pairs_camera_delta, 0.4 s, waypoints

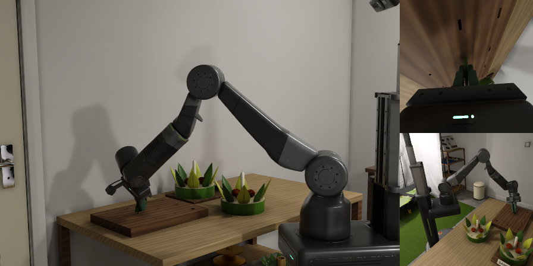R -203 249 1804, 10 72 69, -63 -49 60, 9. Base. Camera 533, -1 -99 -13

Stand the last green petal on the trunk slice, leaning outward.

position x=+15 y=-65 z=-1 rotation rx=-0.2 ry=+0.3 rz=+1.1 grip=-1
